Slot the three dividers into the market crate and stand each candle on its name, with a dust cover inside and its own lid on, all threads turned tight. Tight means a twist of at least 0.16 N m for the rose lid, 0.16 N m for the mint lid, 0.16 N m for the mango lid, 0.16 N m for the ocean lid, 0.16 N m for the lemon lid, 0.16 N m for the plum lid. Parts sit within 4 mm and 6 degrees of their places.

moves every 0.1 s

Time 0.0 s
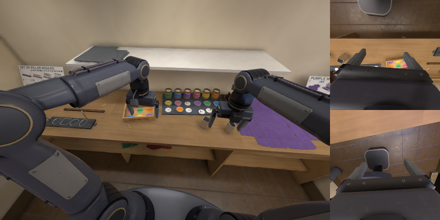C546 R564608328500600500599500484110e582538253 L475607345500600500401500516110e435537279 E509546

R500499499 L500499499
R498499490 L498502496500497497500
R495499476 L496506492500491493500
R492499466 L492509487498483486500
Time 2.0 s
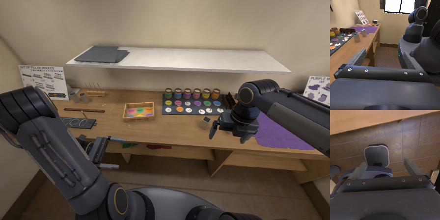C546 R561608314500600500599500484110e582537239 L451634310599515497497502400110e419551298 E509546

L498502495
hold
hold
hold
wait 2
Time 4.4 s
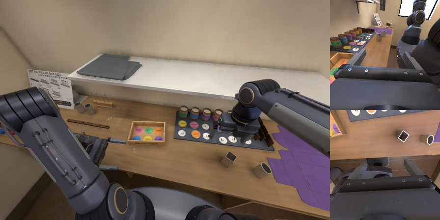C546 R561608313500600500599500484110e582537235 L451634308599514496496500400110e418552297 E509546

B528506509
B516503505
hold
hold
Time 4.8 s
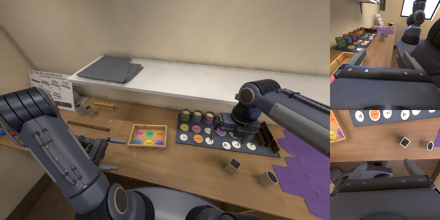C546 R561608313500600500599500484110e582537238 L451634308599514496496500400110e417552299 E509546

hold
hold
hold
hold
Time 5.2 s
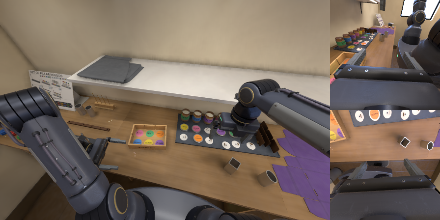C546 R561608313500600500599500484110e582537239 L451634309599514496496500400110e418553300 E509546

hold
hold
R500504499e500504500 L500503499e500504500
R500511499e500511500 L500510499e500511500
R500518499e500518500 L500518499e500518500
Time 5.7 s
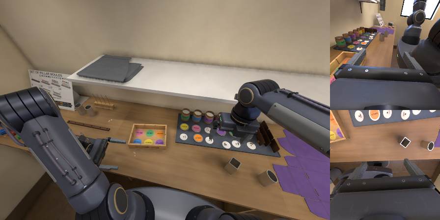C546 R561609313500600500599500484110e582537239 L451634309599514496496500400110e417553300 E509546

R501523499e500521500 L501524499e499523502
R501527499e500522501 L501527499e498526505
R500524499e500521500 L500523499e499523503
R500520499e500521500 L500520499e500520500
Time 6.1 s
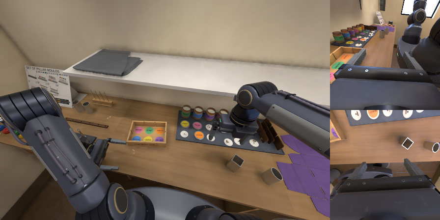C546 R561610313500600500599500484110e582537239 L451636309599514496496500400110e417554302 E509546

R500520498e500522499 L500521498e500521500
R501519498e500522499 L500520499e500521499
R501520499e500521500 L500520499e500521499
R500520499e500521500 L500520499e500520499
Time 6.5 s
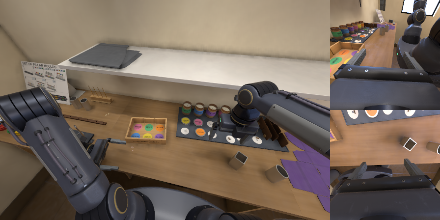C546 R561610313500600500599500484110e582537239 L451636309599514496496500400110e417554302 E509546

R500520499e500521500 L501520499e501521499
R500516499e500521499 L501515499e502517496
R501510499e500516499 L500509499e502511494
hold
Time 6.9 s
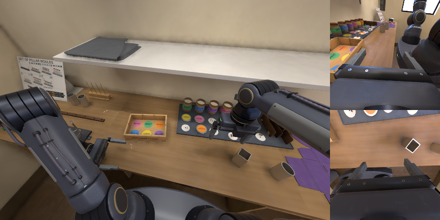C546 R561608313500600500599500484110e582537239 L451634309599514496496500400110e417553300 E509546

hold
hold
hold
hold
E492500
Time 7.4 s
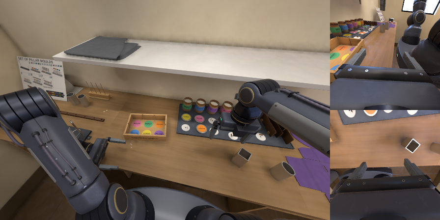C546 R561608313500600500599500484110e582537239 L451634309599514496496500400110e417553300 E509546

E470502
E446503
E433504
E442503
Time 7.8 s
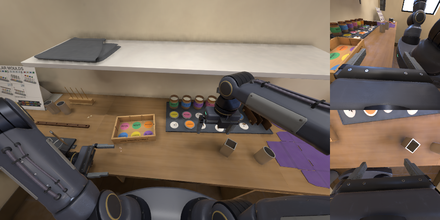C546 R546608323500600500600500501110e579537253 L438634300598514513513500401110e407552285 E500546

hold
hold
hold
hold
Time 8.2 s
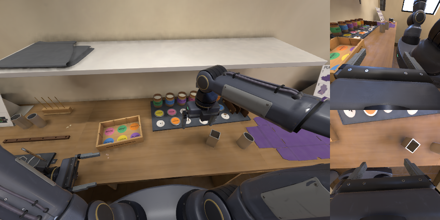C547 R534608328500600500599500514110e576537263 L429634291596514525526500403110e400552273 E492546

hold
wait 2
R512502506501500500460
R524505514503500501460
R535507522505500501460
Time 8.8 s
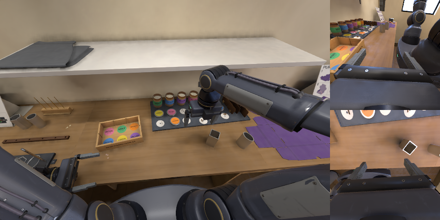C547 R539609331500600502599500514110e576537262 L429634291596514525526500403110e400552273 E492546

R541509527507500501500
R546511530508500501500
R548511531508500501460
R547511530507499500460
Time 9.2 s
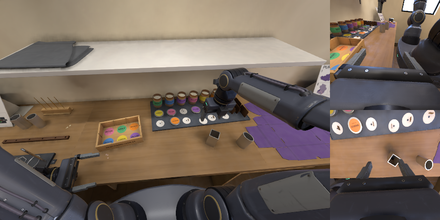C547 R557613343497599511599501514070e576537263 L429634291596514526526500403110e400552273 E492546

R547512530507499500460
R548513531508500501468
R548513531508500501500
R547513530508500501500
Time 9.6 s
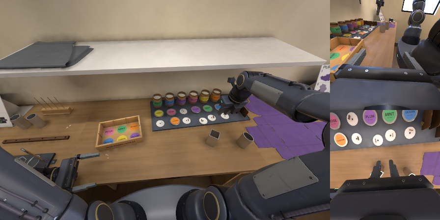C547 R577619357496598521599501515024e576538270 L429634291596514526526500403110e400552273 E492546

R546513530508500501500
R547513531508500501500
R546513531507500500500
R546514531508500500500
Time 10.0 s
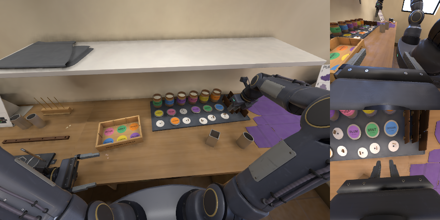C547 R596625370495595531599500515024e579541281 L429634291596514526526500403110e400552273 E492546

R547515531508500501500
R546515530508500501500
R545515530508500501500
R544515530508500501500
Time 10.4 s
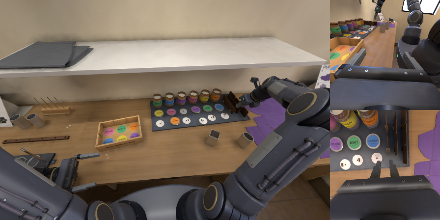C547 R616631383493591541599500516024e586550294 L429634291596514526526500403110e400552273 E492546

R543515529507500501500
R538515525506500501500
R528512519505500501500
R516510510503500500500
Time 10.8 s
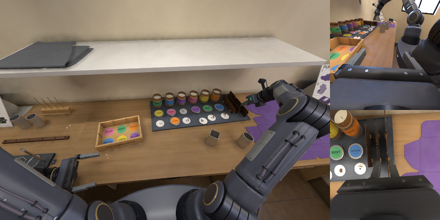C547 R632638394492587548599500516024e595563303 L429634291596514526526500403110e400552273 E492546

R504507503
hold
L500500499
hold
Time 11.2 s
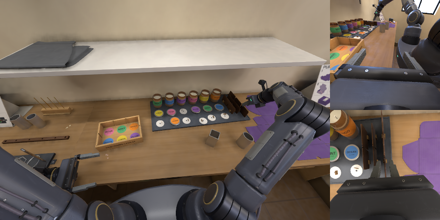C547 R633640395492587549599500516024e596565304 L429634291596514526526500403110e400552273 E492546

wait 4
R499499500
hold
hold
hold
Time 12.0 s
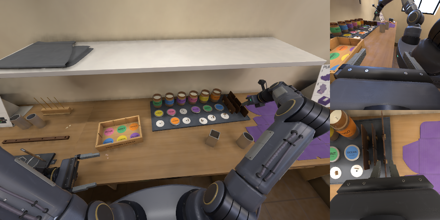C547 R633640395492587549599500516024e596565304 L429634291596514525526500403110e400552273 E492546

R497504513500501500500
R495509528
R493518536500501500500
R495522533
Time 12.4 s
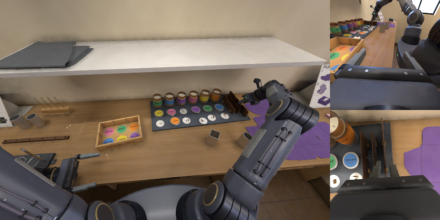C547 R631644405493587549599500515024e595572312 L429634291596514526526500403110e400552273 E492546

R497517522
R498508511
R499502503
hold
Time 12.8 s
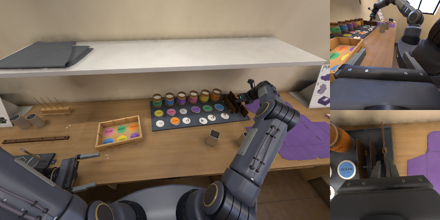C547 R630649411493587549599500515024e595579317 L429634291596514525526500403110e400552273 E492546

hold
R500498499500500500476
hold
hold
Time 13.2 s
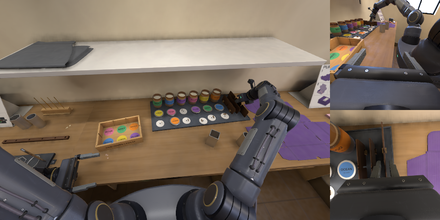C547 R630649411493587549599500514024e595579317 L429634291596514525526500403110e400552273 E492546

hold
hold
hold
R500498499
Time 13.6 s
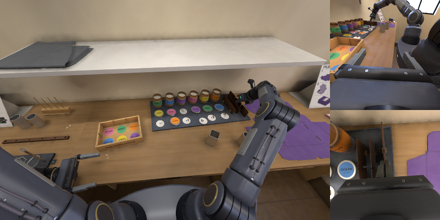C547 R630649411493587549599500515003e595579317 L429634291596514525526500403110e400552273 E492546

R500491499
R500484499
R499480499
R499482499
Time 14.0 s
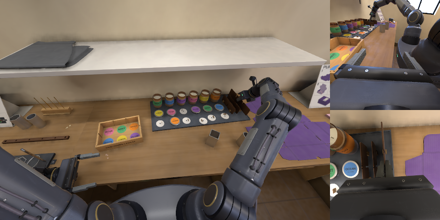C547 R630643411493587549599500514003e594578316 L429634291596514525526500403110e400552273 E492546

R500488499
hold
hold
hold
R499485498503498500500
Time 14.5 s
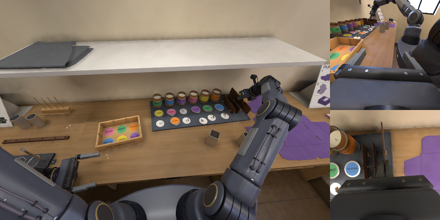C547 R630641411493587549599500515003e594577316 L429634291596514525526500403110e400552273 E492546

R496471496506496499500
R487462491508492498500
R475465488507490498500
R463468484508489497500
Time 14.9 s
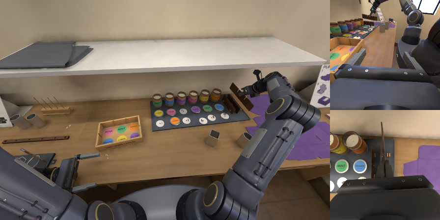C547 R625628408489582556597496524003e593566308 L429634291596514525526500403110e400552273 E492546

R452475482508488497500
R447483483507488496500
R444489484505489496500
R443494485503489496500
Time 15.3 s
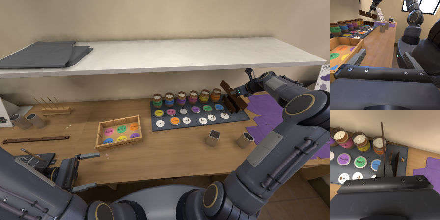C547 R604621402484576562591487539003e588552295 L429634291596514525526500403110e400552273 E492546

R443497485502488496500
R445500485500488496500
R445501485500489496500
R446501485500489496500
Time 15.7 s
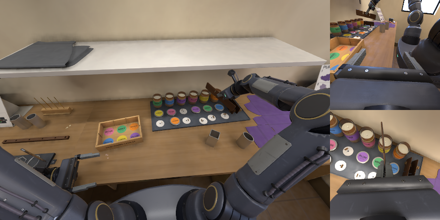C547 R580620395479577561583481553003e583546288 L429634291596514525526500403110e400552273 E492546

R448500485499489495500
R448500484499488495500
R449500484499488496500
R451499484499488497500
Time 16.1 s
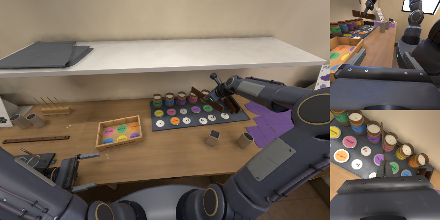C547 R558621389474579556571476566003e578543285 L430634291596514525526500403110e400552273 E492546

R450498485499488497500
R450500485499489496500
R450501484499489496500
R449501484499488497500
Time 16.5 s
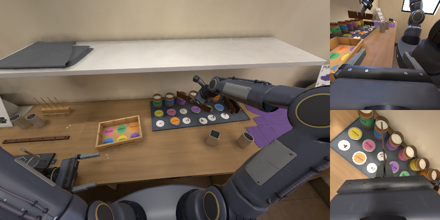C547 R537621383470581550557474578003e575541285 L430634291596514525526500403110e400552273 E492546

R451501484499488497500
R450501484499487497500
R450501484499488498500
R450502484499488498500
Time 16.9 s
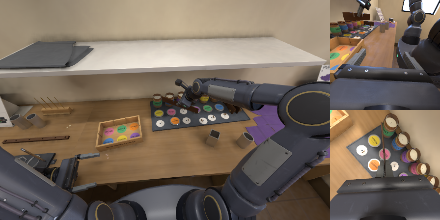C547 R516622376465583543542473587003e570541288 L430634291596514525526500403110e400552273 E492546

R450502483499487498500
R450502483499487498500
R450503483499488498500
R449504483498488499500
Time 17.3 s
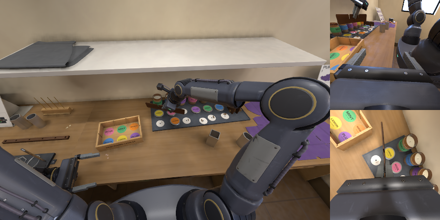C547 R495623369461585535524473593003e564541294 L430634291596514526526500403110e400552273 E492546

R449504483498488499500
R450504482497488499500
R448504481496487500500
R449505482495487500500
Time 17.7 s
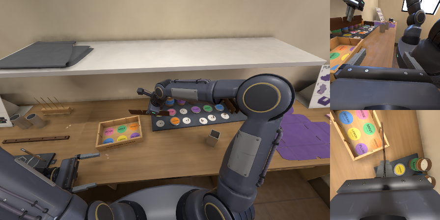C547 R473625362457587523506477597003e554544302 L430634291596514526526500403110e400552273 E492546

R448505482494488501500
R447506481492488501500
R448506481492488501500
R452506481492488502500
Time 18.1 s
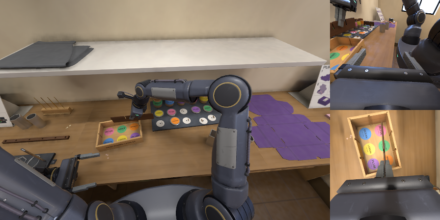C547 R450628354454589506489488599003e541552312 L430634291596514526526500403110e401552273 E492546

R455506482491488503500
R463506485492491503500
R471507488493494502500
R483506492
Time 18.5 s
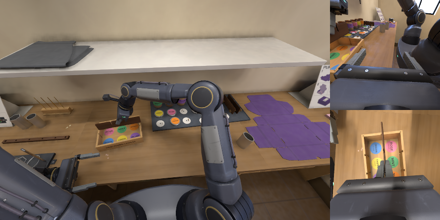C547 R434631348452587489475499597003e530561319 L430634291596514526526500403110e401552273 E492546

R494506497499499501500
hold
hold
hold
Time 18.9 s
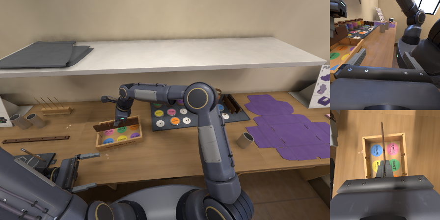C547 R432633347451587487475500597003e528562320 L430634291596514525526500403110e401552273 E492546

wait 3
R502499499
R503499500
hold
hold
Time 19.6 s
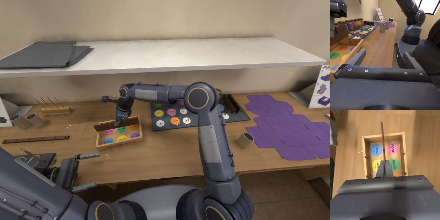C547 R432633347451587488475500597003e529562320 L430634291596514525526500403110e401552273 E492546

L501499499
hold
R501500499
R501504498
R501508497
R501512498
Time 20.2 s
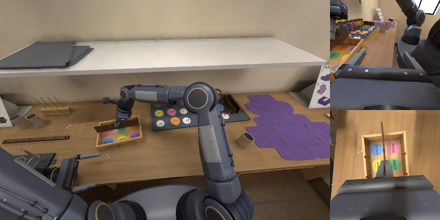C547 R432635347451587488475500597003e529563321 L430634291596514525526500403110e401552273 E492546

R501515499
R501520499
R501522499
R501521499
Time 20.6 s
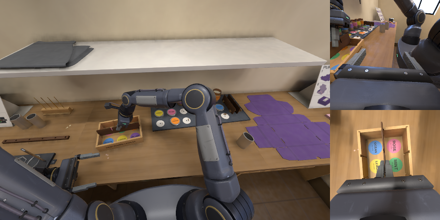C547 R432644347451587487475500597003e528565323 L430634291596514525526500403110e401552273 E492546

R501520499
R501516499
R501509499
R501504499
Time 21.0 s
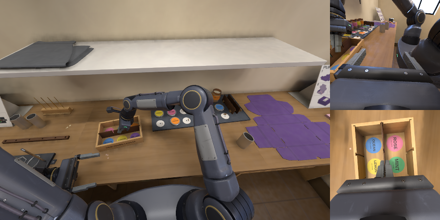C547 R432650347452587488475500597003e527568324 L430634291596514525526500403110e401552273 E492546

hold
hold
R501502499500500500513
hold
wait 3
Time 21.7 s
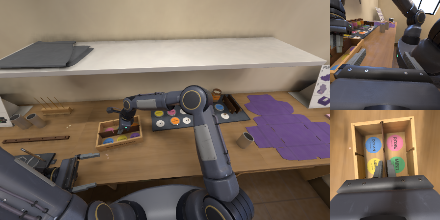C547 R432651347452587487475500597016e526568325 L430634291596514525526500403110e401552273 E492546

hold
R501495499
R501491500
R501485500
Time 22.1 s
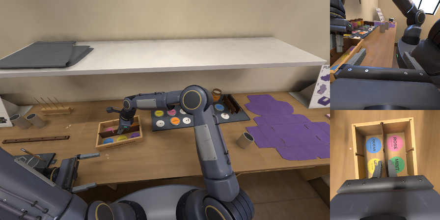C547 R432649347452587488475500597016e527568324 L430634291596514525526500403110e401552273 E492546

R501480499
R508478501499501499500
R520480505499503498500
R536485510499507497508
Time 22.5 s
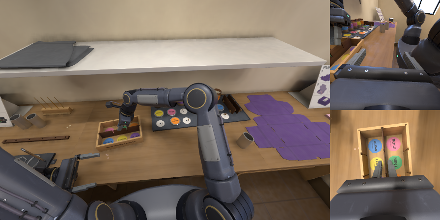C547 R436641348453587488476501597016e530564322 L430634291596514525526500403110e401552273 E492546

R548489513498511496500
R555494514497513495500
R556498514497513495500
R556500515498513495500
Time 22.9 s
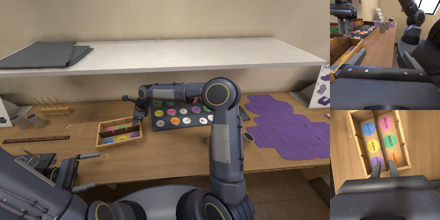C547 R457638354457590493494505600024e543556318 L430634291596514525526500403110e401552273 E492546

R556501516498514495500
R557502516498514495500
R556502515498513496500
R556501515499514496500
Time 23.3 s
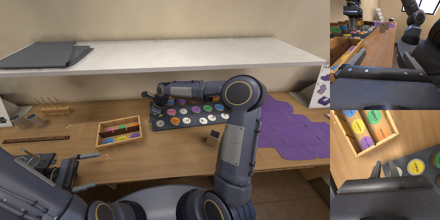C547 R481639361462592498514508599024e555552313 L430634291596514525526500403110e400552273 E492546

R558500516499514496500
R556499515499514496500
R556499515499514496500
R556498515499514497500
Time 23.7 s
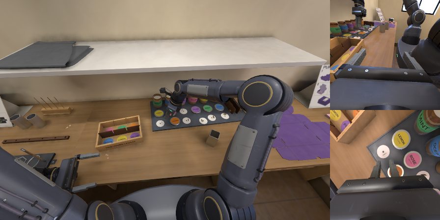C547 R504639368467594505535508593024e563549307 L430634291596514525526500403110e400552273 E492546

R558498516499514497500
R556498515500514497500
R556498515500515497500
R556498515500515497500
